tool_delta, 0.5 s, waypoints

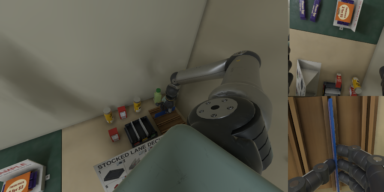R 162 733 529, -3 100 8, -42 -9 90, 0, tips 0 -8 145, 23 8 147, 0 8 147, -23 8 147. L -518 282 86, 0 100 0, -51 0 86, 126, tips 0 76 145, 23 -74 147, 0 -74 147, -23 -74 147. Base. Head -46 47. Camera 799, 0 74 67, 100 0 0

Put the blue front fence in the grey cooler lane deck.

R538486452500506441500t500515493i500492497m500492497r500493497 L500500500 B500500500
